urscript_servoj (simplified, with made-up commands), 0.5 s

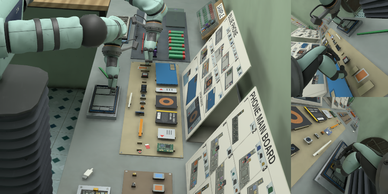R joints 104 6 -96 75 -130 131 -50, 413 42 31, 0 0 -100, 0 -100 0, 0, tips 15 31 90, 16 48 92, 5 38 52. L joints 77 67 -78 85 146 -69 -53, 521 225 47, 0 0 -100, 2 100 0, 10, tips 15 -23 91, 15 -55 91, 5 -36 62. Torso joints 230. Base. Camera 530 -1356 853, -1 86 -52, 100 4 5
right: servoj([1.8232, 0.0977, -1.6788, 1.3035, -2.2736, 2.2922, -0.8737])
right: rq_move(255)
right: set_thumb([0.015, 0.031, 0.090])
right: set_index([0.016, 0.048, 0.092])
right: set_middle([0.005, 0.038, 0.052])
left: servoj([1.3432, 1.1686, -1.3528, 1.4788, 2.5519, -1.2003, -0.9204])
left: rq_move(223)
left: set_thumb([0.015, -0.023, 0.091])
left: set_index([0.015, -0.055, 0.091])
left: set_middle([0.005, -0.036, 0.062])
set_torso([0.230])
set_base([0.000, 0.000, 0.0000])

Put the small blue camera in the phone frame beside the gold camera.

right: servoj([1.8083, 0.0786, -1.6897, 1.2870, -2.2809, 2.2859, -0.8549])
right: set_thumb([0.015, 0.035, 0.087])
right: set_index([0.016, 0.045, 0.089])
left: set_middle([0.005, -0.037, 0.062])
set_base([0.000, 0.000, 0.0002])
